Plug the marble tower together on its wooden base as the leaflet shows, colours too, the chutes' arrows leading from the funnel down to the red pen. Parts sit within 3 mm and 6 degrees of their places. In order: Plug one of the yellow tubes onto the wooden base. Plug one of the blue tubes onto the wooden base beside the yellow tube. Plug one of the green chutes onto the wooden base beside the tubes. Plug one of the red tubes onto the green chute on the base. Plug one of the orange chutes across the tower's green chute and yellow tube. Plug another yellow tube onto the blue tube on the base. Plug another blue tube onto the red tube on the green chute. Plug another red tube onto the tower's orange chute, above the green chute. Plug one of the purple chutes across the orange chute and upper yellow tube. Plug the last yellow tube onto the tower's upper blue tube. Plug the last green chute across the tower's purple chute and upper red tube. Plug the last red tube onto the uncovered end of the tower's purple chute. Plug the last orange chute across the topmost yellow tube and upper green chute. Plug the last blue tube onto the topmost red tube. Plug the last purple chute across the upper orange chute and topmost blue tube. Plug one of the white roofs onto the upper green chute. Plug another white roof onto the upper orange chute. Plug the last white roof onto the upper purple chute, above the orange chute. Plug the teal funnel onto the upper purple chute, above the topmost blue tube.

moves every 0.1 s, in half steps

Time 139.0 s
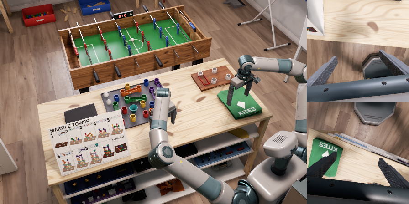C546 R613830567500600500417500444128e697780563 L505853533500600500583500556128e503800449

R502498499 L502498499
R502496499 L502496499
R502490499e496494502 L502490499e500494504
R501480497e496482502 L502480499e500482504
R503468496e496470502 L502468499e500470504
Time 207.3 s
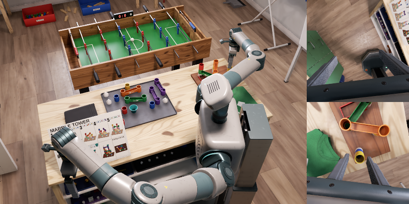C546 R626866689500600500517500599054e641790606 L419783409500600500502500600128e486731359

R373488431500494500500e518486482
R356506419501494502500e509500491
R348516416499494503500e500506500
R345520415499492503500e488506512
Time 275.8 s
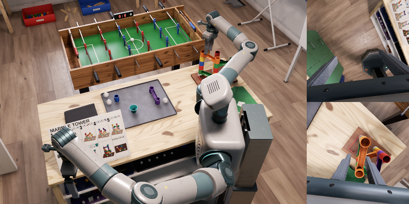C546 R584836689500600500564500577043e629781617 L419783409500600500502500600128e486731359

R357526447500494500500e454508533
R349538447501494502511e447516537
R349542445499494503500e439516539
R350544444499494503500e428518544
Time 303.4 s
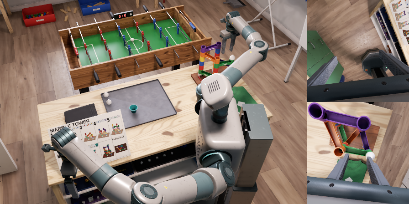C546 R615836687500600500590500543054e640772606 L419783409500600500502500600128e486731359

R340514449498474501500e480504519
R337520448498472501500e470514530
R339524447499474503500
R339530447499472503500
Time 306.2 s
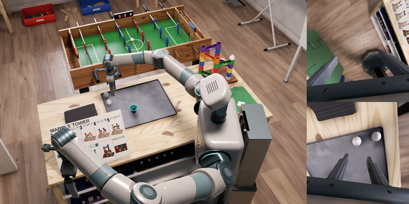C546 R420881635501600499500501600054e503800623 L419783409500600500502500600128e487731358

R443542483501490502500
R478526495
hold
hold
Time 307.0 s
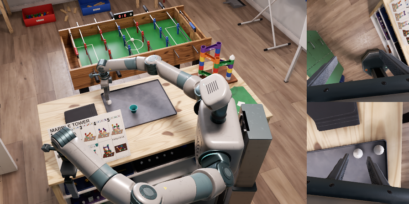C546 R412887633500600499496501600054e495804616 L419783409500600500502500600128e487731358

R502526499
R504548498
R503562496
R503560496
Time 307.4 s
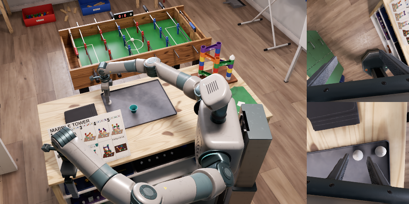C546 R412894633500600499496501600054e493808614 L419783409500600500502500600128e487731358

R502548499
R502528499
R503514496503500501460
R504502498503500501460
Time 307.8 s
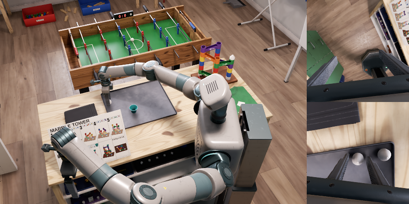C546 R412902633500600500496500600040e492811612 L419783409500600500502500600128e487731358

R504498498501500502460
R502498499500500500500
R501494497
R501482497
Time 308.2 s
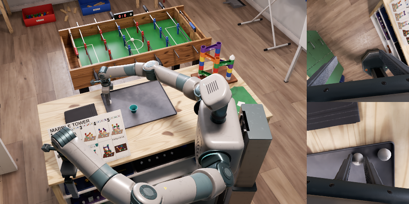C546 R412902633500600500496500600034e492811612 L419783409500600500502500600128e487731358

R506462499
R525436506
R550418511
R587414524
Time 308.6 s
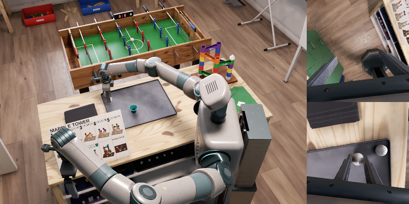C546 R415893634500600501496499600034e497807617 L419783409500600500502500600128e487731358

R620420533
R644432539
R653442541
R656448542
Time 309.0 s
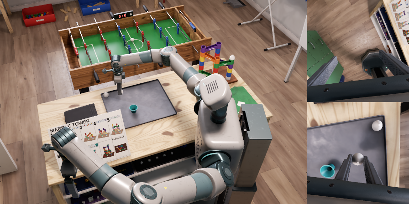C546 R437881639499600501496499600034e521799632 L419783409500600500502500600128e487731358

R658450541
R658450541
R658450541
R657450544
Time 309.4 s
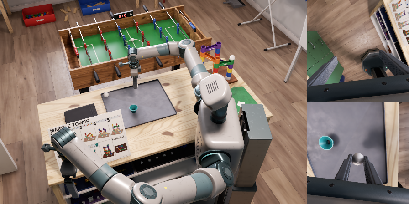C546 R463873646499600501496499600034e548792640 L419783409500600500502500600128e487731358

R657450544
R657450544e644462503
R656450542e643464493
R656450542e641474485
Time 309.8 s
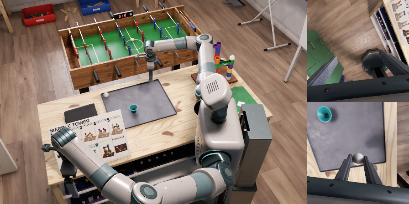C546 R490865653499600501496499600034e574784640 L419783409500600500502500600128e486731359

R656452542
R656452542
R656452542
R656450542e625476455
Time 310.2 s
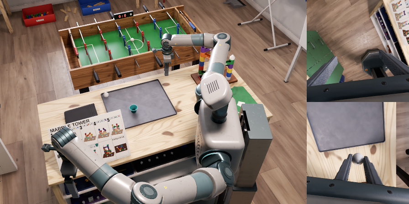C546 R517857660499600500496500600034e598779634 L419783409500600500502500600128e486731359

R655450540e614478451
R653450541e608484447
R654450543e600484445
R654450543
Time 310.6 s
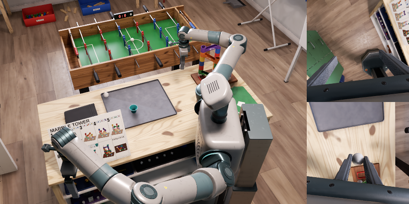C546 R543848666499600500496500600034e618776624 L419783409500600500502500600128e486731359

R654452543
R654452543e575484444
R653450541e567484445
R654450543e558490450
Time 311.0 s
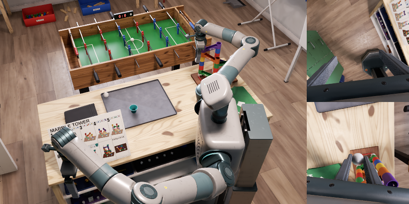C546 R570840673499600500496500600034e631773614 L419783409500600500502500600128e486731359

R653454541e549486454
R645464538e538492464
R630476534
R595496525
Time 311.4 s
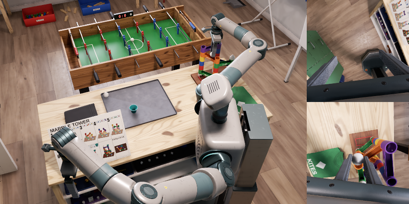C546 R595834679499600500496500600034e639772606 L419783409500600500502500600128e486731359

R559512516
R527514505
R512508501
hold
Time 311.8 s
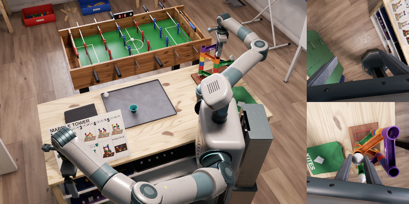C546 R603836681500600500496500600034e640772605 L419783409500600500502500600128e486731359

hold
hold
R501512497
R499526498
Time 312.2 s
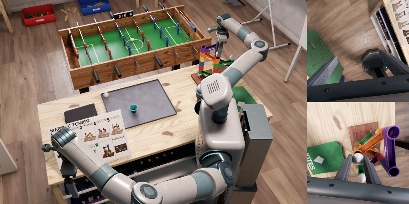C546 R603836681500600500496500600034e640772605 L419783409500600500502500600128e486731359

R499534498
R502532499
R502524499501500502500
R501518497
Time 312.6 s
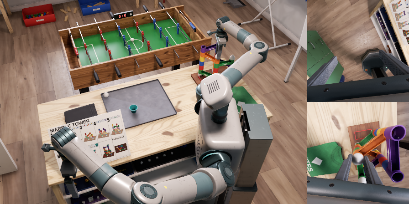C546 R602842681500600500496500600034e641775605 L419783409500600500502500600128e486731359

hold
R503506496
hold
hold
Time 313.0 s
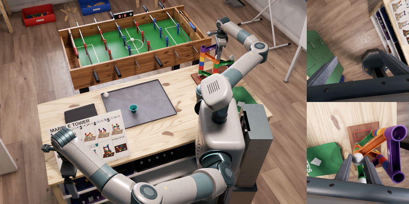C546 R602843681500600501496499600034e641775605 L419783409500600500502500600128e486731359

R502504499498500501519
R502502499
R502498499
R503490496
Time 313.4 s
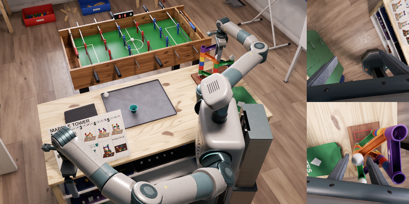C546 R602843682499600500496500600053e641776605 L419783409500600500502500600128e486731359

R503480496
R503464496e498492501
R501438497
R496418497
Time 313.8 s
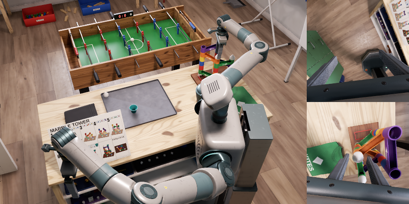C546 R602836681499600500496500600053e641774605 L419783409500600500502500600128e486731359

R477418493500502500500
R449438487499504503500
R407472478498506505500
R376502474500508509500e470506530
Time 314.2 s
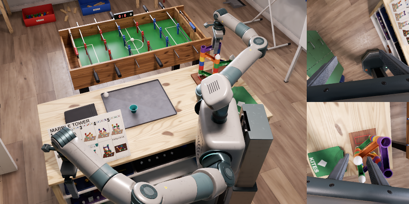C546 R592827680498600500498500600053e638768607 L419783409500600500502500600128e486731359

R353526472500508509500e463518538
R346538468501508511500e458526542
R344542467501508511500e451526546
R344544467499510512500e444528549
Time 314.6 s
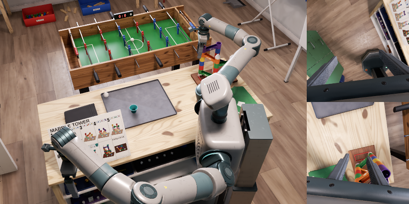C546 R565834676493600501503499600053e631771614 L419783409500600500502500600128e486731359

R344544467499510512500e436524551
R342544468499510512500e430524552
R342544468502510513500e426520549
R342544468502510513500e418526551
